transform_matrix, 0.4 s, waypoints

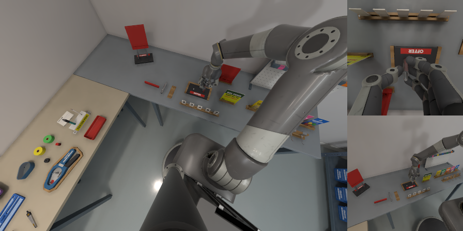R 552 233 116, 0 0 -100, -13 99 0, 11, tips 0 -17 175, 30 10 176, 0 18 178, -30 9 176. Base. Camera -12 185 816, 31 18 -93, 50 -87 0
matrix: -0.992 -0.128 0.002 0.552 -0.128 0.992 -0.003 0.233 -0.002 -0.003 -1.000 0.116; gripper: 0.011; thumb: 0.000 -0.017 0.175; index: 0.030 0.010 0.176; middle: 0.000 0.018 0.178; ring: -0.030 0.009 0.176
base: 0.000 0.000 0.000

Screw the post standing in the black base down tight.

matrix: -0.737 0.676 -0.001 0.552 0.676 0.737 -0.004 0.234 -0.002 -0.003 -1.000 0.115; gripper: 0.000; thumb: 0.000 -0.009 0.172; index: 0.030 0.009 0.176; middle: 0.000 0.010 0.176
